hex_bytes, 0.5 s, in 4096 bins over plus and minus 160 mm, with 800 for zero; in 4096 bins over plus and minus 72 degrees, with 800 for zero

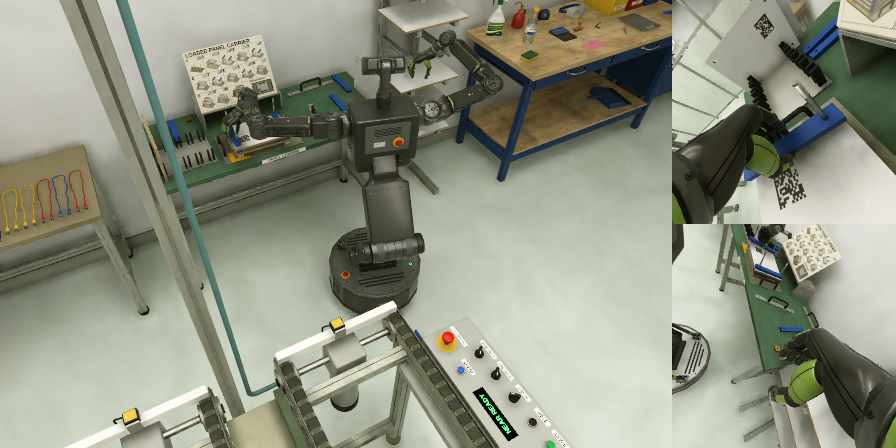R 384 1273 2174, -1 100 1, -97 -1 24, 51, tips 15 14 124, 21 79 125, 4 80 125, -13 80 121, -28 82 110. L -539 1503 2044, -2 100 -3, 92 3 39, 24, tips 15 -29 123, 21 -68 125, 4 -68 125, -13 -68 122, -28 -68 110. Base. Camera 2442, -1 73 68, 100 1 0

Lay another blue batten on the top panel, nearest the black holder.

8027FB7FF800800800796800800800800800800800800800800800800800800800800804899800800800E7E800800800800800800800800800800800800800800800800800800
